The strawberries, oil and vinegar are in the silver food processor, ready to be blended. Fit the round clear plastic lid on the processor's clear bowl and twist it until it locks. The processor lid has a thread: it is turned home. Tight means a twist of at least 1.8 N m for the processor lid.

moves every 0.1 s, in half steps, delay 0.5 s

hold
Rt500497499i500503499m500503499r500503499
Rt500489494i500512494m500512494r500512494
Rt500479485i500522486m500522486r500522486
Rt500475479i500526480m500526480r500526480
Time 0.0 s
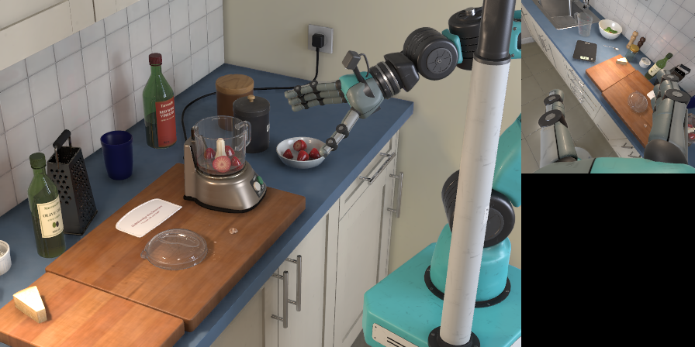C530 R524668567414546478462471588106t500436622i519562623m500562623r481562623

Rt500478481i500521482m500521482r500521482
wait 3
R499502501t500499499i500501499m500501499r500501499
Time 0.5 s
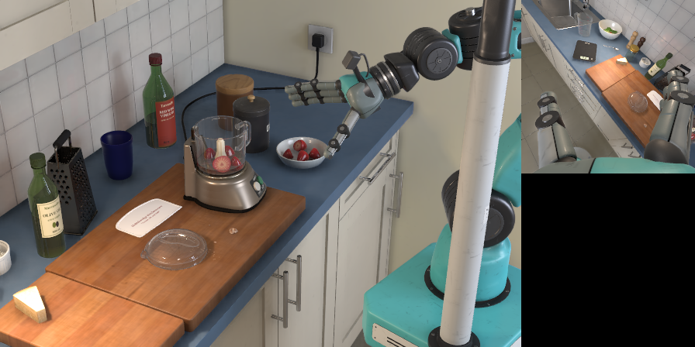C530 R524668567414546478462471588106t500425615i519576616m500576616r481576616

R490508507500502497500t500504503i500494505m500494505r500494505
R479518516501506493500t500507507i500490509m500490509r500490509
R459536530504512487500t500510508i500488509m500488509r500488509
R442550541504518482500t500506506i500495504m500495504r500494504
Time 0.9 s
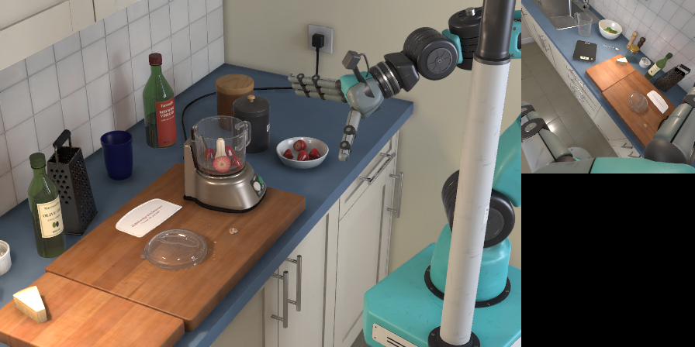C530 R524668567414546478462471588106t500407600i519592603m500592603r481592603

R430560549507520479500t500505504i500495503m500495503r500495503
R430564551507522479500t500495496i500499500m500499500r500499500
R430566551508524480500t500504503i500494504m500494504r500495504
R430568551507524482500t500496497i500499501m500499501r500498502
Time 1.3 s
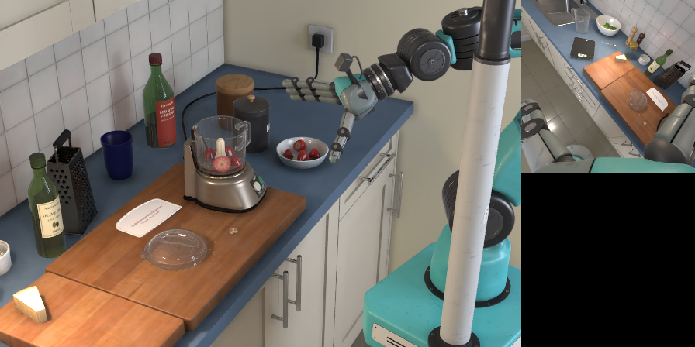C530 R521671569415549480463472589106t500413605i519586608m500586608r481586608

R430568551508524483500t500501500i500498501m500498501
R431570550508524483500t500499499
R432570549503522480500t500504502
R431570550496520476500t500500499i500497502m500497502r500497502
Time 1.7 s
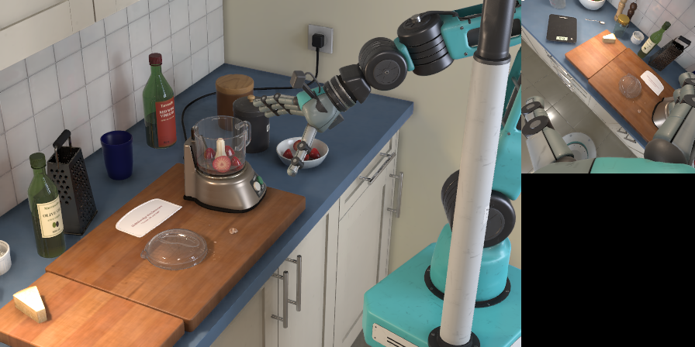C530 R507684580421561495472472592106t500416608i519580612m500580612r481580612

R432572551488520472500t500512508i500491506m500491506r500490505
R435574549484518470500t500501501i500501500m500501500r500500499
R437578550484516470500t500502503i500501500m500501500r500501500
R438578548484516470500t500499500i500505497m500505497r500506497
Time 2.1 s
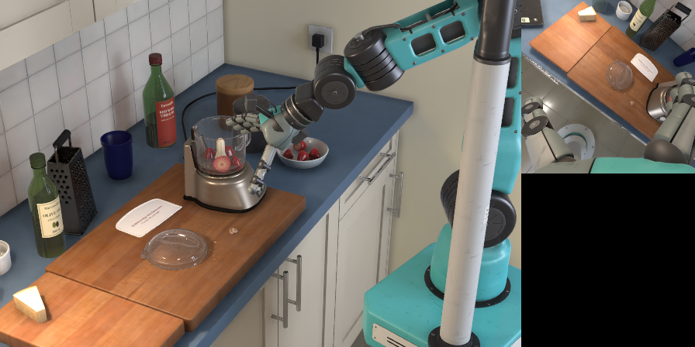C530 R493698590430571511484470594106t500416608i519578613m500578613r481578614

R441580546484518470500r500503498
R444584543486520469500
R447588540488520469500
R451592536488518469500
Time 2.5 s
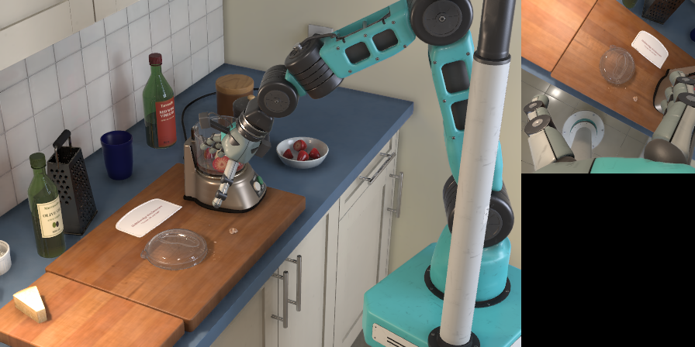C530 R479713601448585513492481598106t500421612i519574616m500574616r481573616

R458594531490516470500
R465594527493514470500
R476584519494508475500
R486570511496502479500
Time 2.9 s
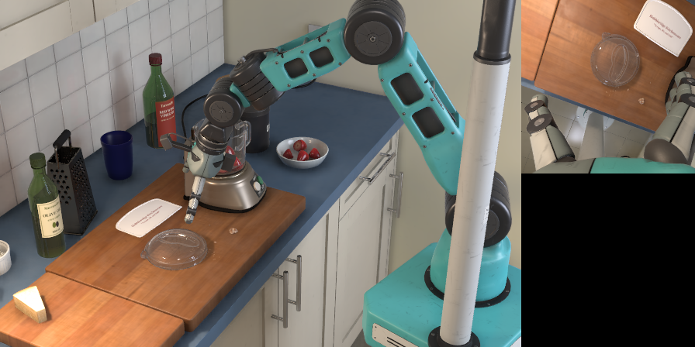C530 R467731610470595508503492600106t500421612i519578614m500578614r481577614

R493546504499500487500
R497530500
R499512499500500500500
R500504500
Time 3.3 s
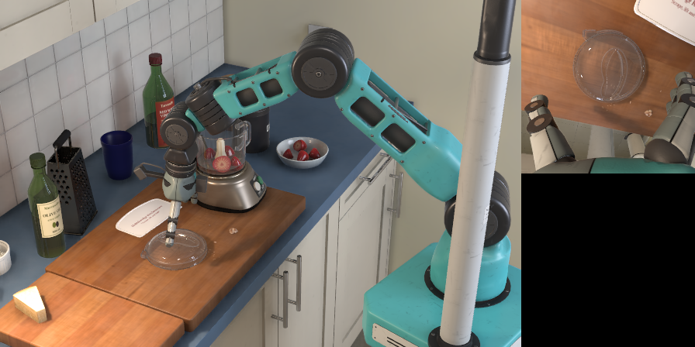C530 R459750616493600504513497599106t500421612i519578614m500578614r481578613

hold
hold
R501504499
R503512497
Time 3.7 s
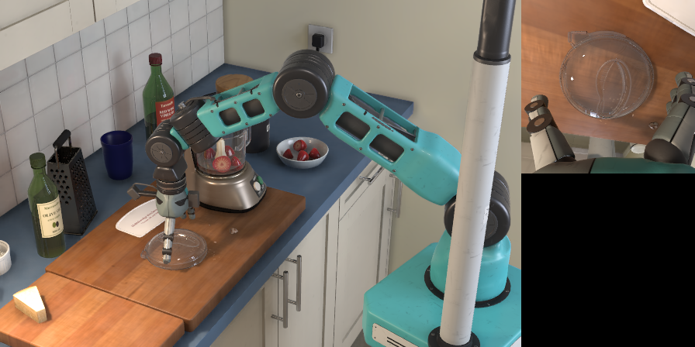C530 R458759617501600503513497599106t500421612i519578614m500578614r481578613

R501520496
R500524497
R501522499
hold
R500504500
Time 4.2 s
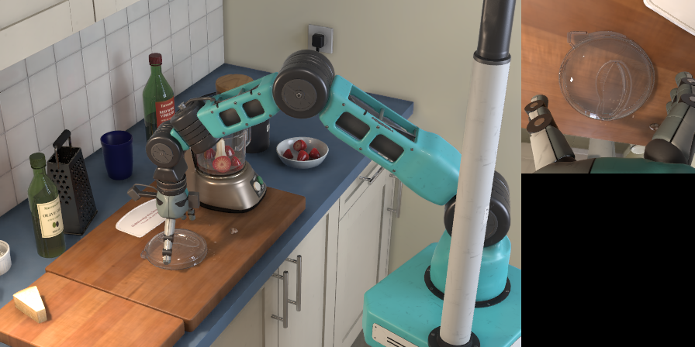C530 R458759617500600503513497599106t500421612i519578614m500578614r481578613

R500502500
R500504500t500504503i500495503m500495503r500497503
Rt500505504i500494504m500494504r500495504
Rt500505504
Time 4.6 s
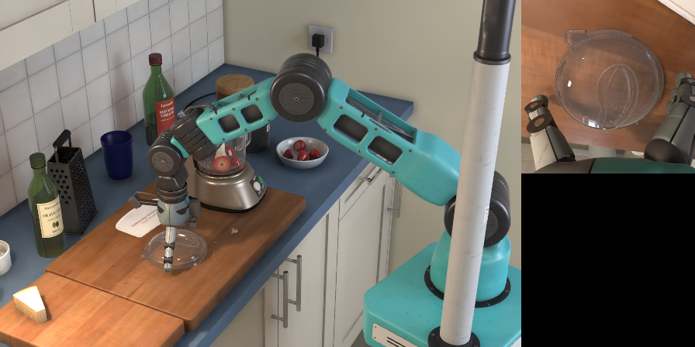C530 R459764616500600503513497599106t500421612i519578614m500578614r481578613

Rt500506504i500495503m500495503r500493504
Rt500507504i500496503m500496503r500494504
Rt500508505i500496503m500496503r500494504
Ri500496503m500496503r500495503
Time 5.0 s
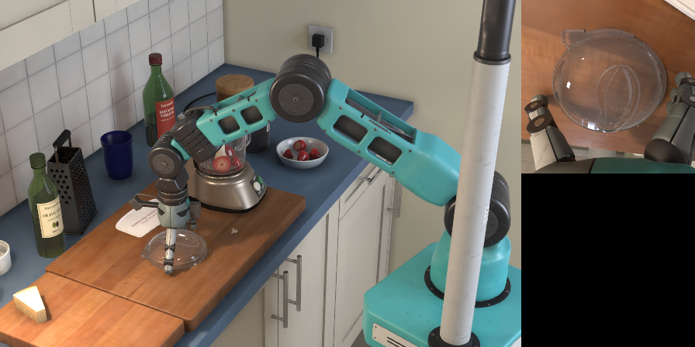C530 R459764616500600503513497599106t500421612i519577614m500577614r481578614

Ri500494503m500499500r500494503
Rt500501500i500494503r500494503
Rt500507503i500497501m500495502r500497501
Rt500512506i500496502m500493504r500496502
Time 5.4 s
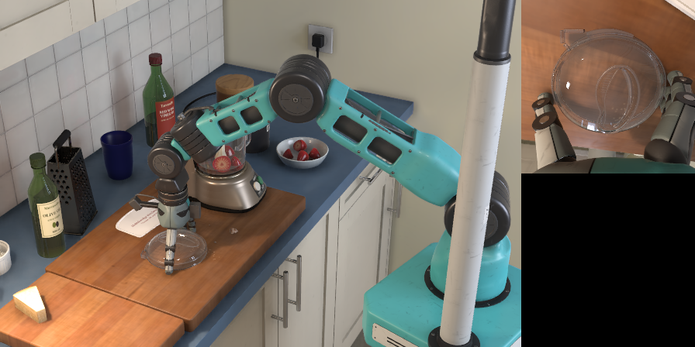C530 R459765616500600503513497599106t500427616i519571618m500571618r481571618

Rt500518507i500494502m500491504r500494502
Rt500518508i500493503r500493503
Rt500517507m500491504
Ri500493503
hold
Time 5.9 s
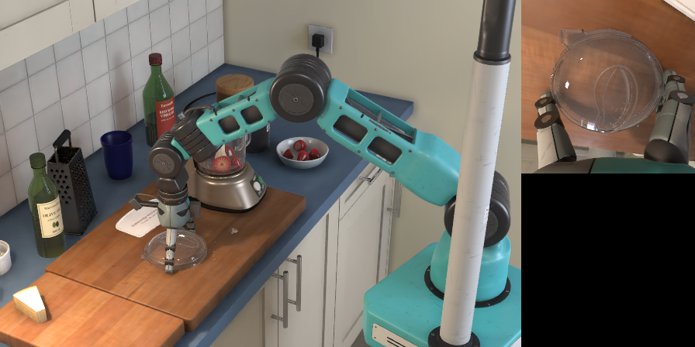C530 R459764616500600503513497599106t500428617i519567621m500570619r481566621

hold
R500492500
R500480500
R500456503500498500500
R501436504500494500500
R503414508500484500500
R506402514500476500500
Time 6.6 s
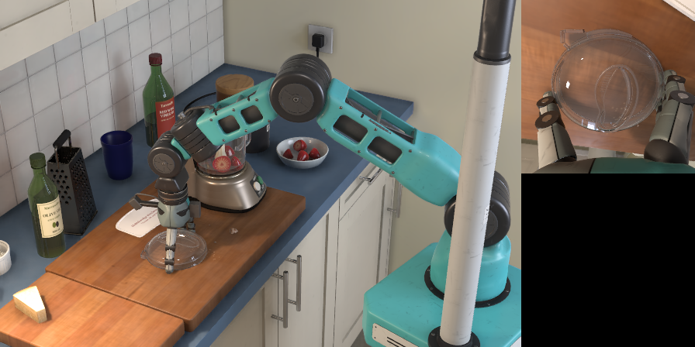C530 R459764616500600503513497599106t500431619i519567621m500569620r481566621

R509396523500470500500
R510396530500468500500
R516402541500468500500
R520408551501470499500
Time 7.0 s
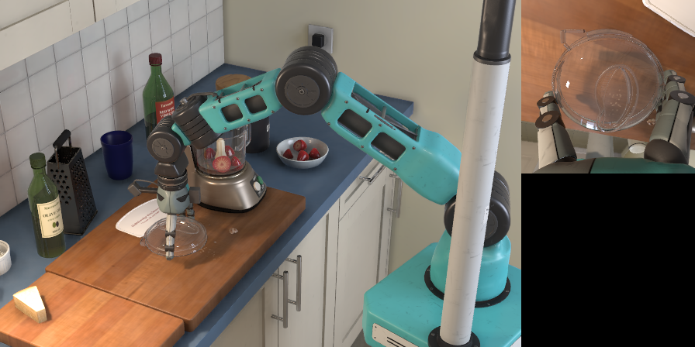C530 R459754617500600503510497599106t500431619i519567621m500569620r481566621

R524418563501470499500
R527430572500470500500
R532444585500470500500
R535458590500468500500
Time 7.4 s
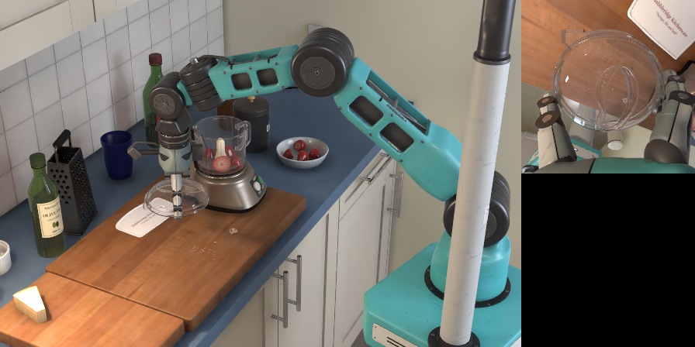C530 R461733622499600502488498599106t500431619i519567621m500569620r481566621

R536474597500468500500
R539488600500470500500
R537502602501470499500
R537512599501470499500
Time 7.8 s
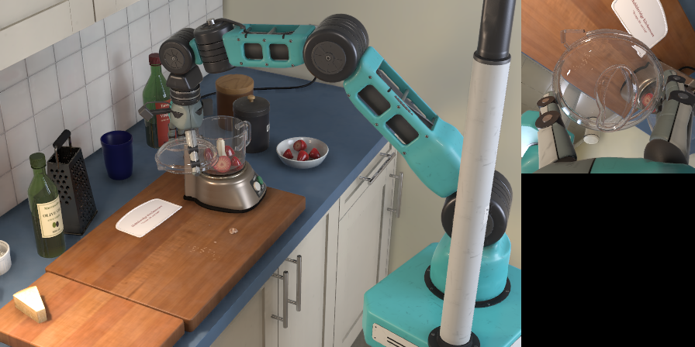C530 R466717635499600502467497594106t500431619i519567621m500569620r481566621

R533520589500472500500
R529520576500476500500
R520518554
R512510531
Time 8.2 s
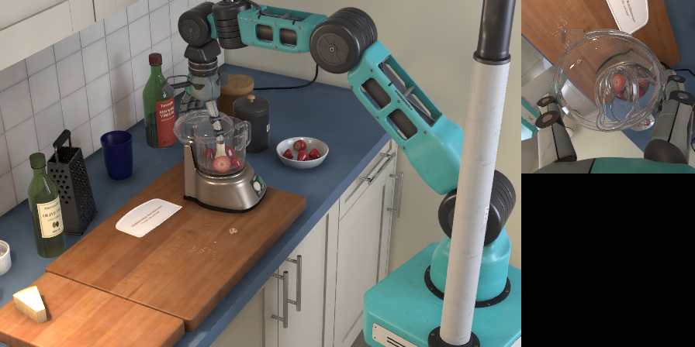C530 R473712655498600502447498585106t500431619i519567621m500569620r481566621

R506506514
R501502504
hold
R499498499500498500500
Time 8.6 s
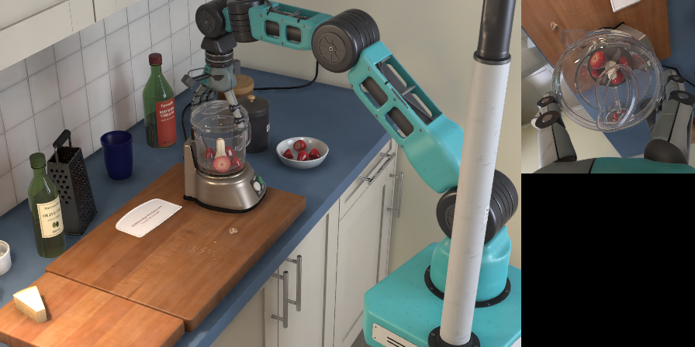C530 R480716673498600501432498573106t500431619i519567621m500569620r481566621

hold
R500500500
hold
R499502499
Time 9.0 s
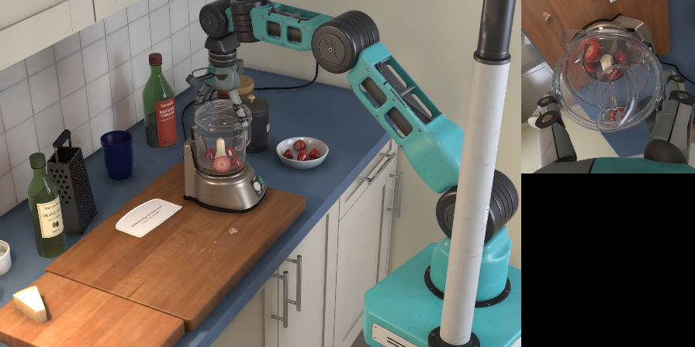C530 R481717676499600502432498573106t500431619i519567621m500569620r481566621

R496504496
R494506494
R494506494
R496504496t500515506i500492503r500492503
R496506496
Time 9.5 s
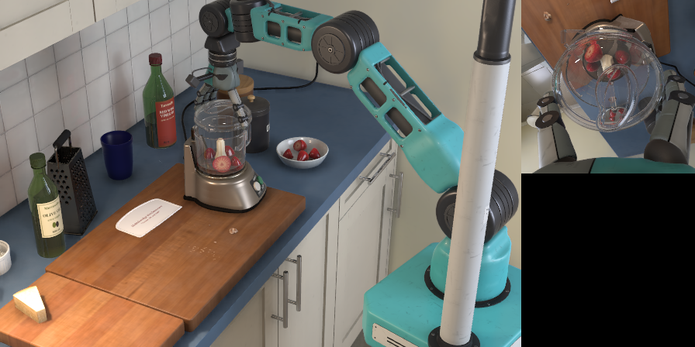C530 R481717676499600501431498572106t500431619i519567621m500569620r481566621

R497508497
R499510499
R500510500
R500512500
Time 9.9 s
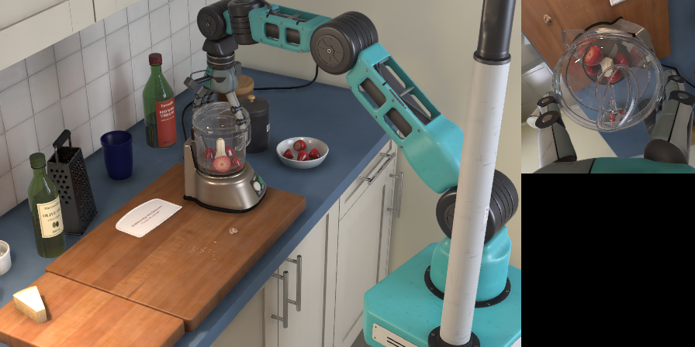C530 R479718675499600501431498572106t500431619i519567621m500569620r481566621

R500512500
R500512500
R500512500
R500512500
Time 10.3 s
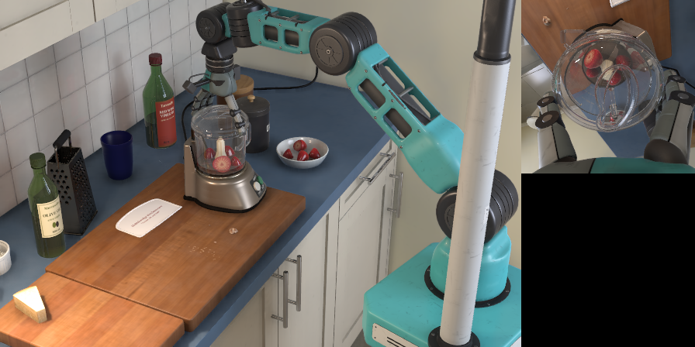C530 R479720674499600501431498572106t500431619i519567621m500569620r481566621

R500512500
R500510500
R500514500
R500500500
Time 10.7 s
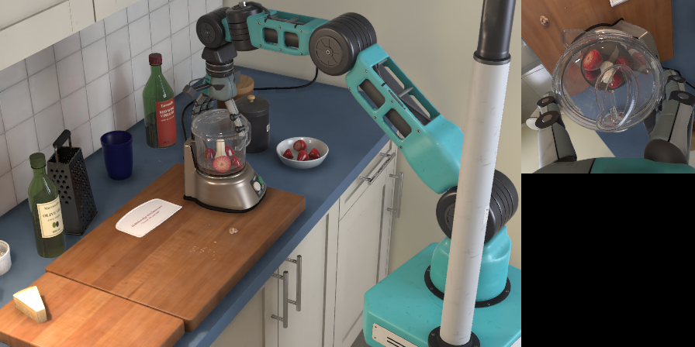C530 R479722674499600502431498572106t500431619i519567621m500569620r481566621

hold
hold
hold
hold
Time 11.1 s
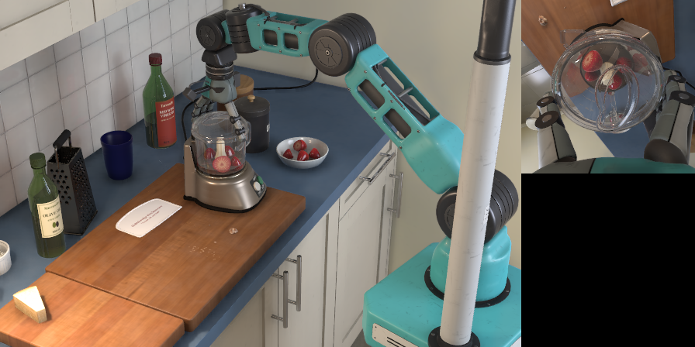C530 R479723674498600501431498572106t500431619i519567620m500569619r481566621

hold
Rt500516506i500491504m500490504r500491503
R500508500501504501500t500528509i500484506m500484506r500485505
R500516500501508501500t500543509i500477507m500476508r500477507
R500524500500514500500i500476507
R500532500500520500500t500544509
R500540500500526500500t500545508
R500544500499532499500
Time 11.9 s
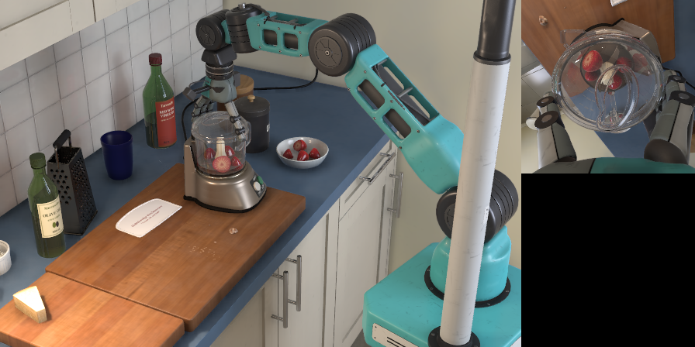C530 R479723674499600501431498572106t500431619i519567621m500569620r481566621

R500546500499536499500
R500544500499538499500
R499544501499540499500
R499544501499542499500
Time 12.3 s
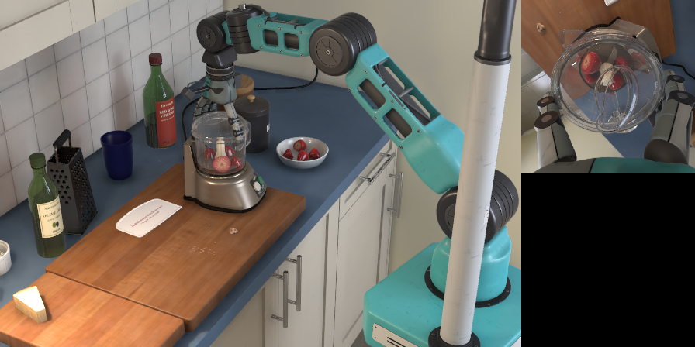C530 R479724674498600502439497579106t500431619i519566621m500568620r481565621

R499544501499540499500
R499544501499540496500
R499542501499538496500
R499544501499536499500
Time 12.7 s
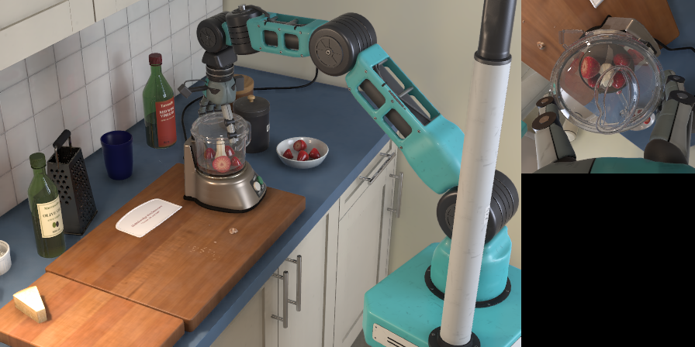C530 R479724674498600502460497592106t500431619i519566621m500569620r481565621

R499544501499534499500
R499544501497532497500
R499544501497528497500
R499544501497524497500
